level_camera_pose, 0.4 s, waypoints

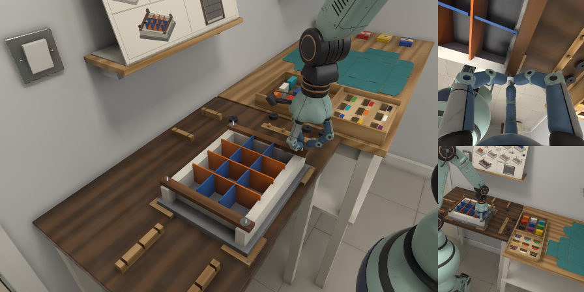R 201 460 596, -1 100 2, 73 -1 68, 14, tips 0 -16 133, 12 7 133, -13 7 132. Base. Camera 554, -1 61 79, 100 2 0
R550615399499600502573499568014t500500500i500500500m500500500 B500500500

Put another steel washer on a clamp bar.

R550616399499600503573499568000t500503499i496497497m504498498 B499500500
